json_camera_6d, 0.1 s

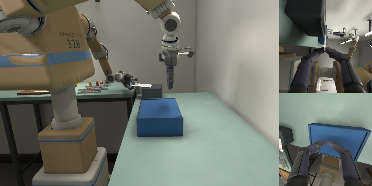R 121 -33 775, 7 86 51, -3 51 -86, 4, tips 0 -10 146, 0 11 147. L -39 -53 1192, 41 26 -87, 5 -96 -26, 0, tips 0 6 146, 0 -7 146. Base. Camera 320, -5 -97 -24
{"right": {"position": [0.121, -0.033, 0.775], "rotation": [0.997, -0.040, -0.063, -0.034, 0.514, -0.857], "gripper": 0.004, "thumb": [0.000, -0.010, 0.146], "index": [0.000, 0.011, 0.147]}, "left": {"position": [-0.039, -0.053, 1.192], "rotation": [0.909, -0.061, 0.413, 0.054, -0.963, -0.263], "gripper": 0.000, "thumb": [0.000, 0.006, 0.146], "index": [0.000, -0.007, 0.146]}, "base": [0.000, 0.000, 0.000]}

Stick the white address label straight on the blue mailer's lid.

{"right": {"position": [0.122, -0.032, 0.775], "rotation": [0.997, -0.039, -0.063, -0.034, 0.513, -0.858], "gripper": 0.004, "thumb": [0.000, -0.011, 0.146], "index": [0.000, 0.010, 0.146]}, "left": {"position": [-0.051, -0.071, 1.187], "rotation": [0.907, -0.040, 0.419, 0.081, -0.960, -0.267], "gripper": 0.000, "thumb": [0.000, -0.002, 0.142], "index": [0.000, 0.006, 0.140]}, "base": [0.000, 0.000, 0.000]}
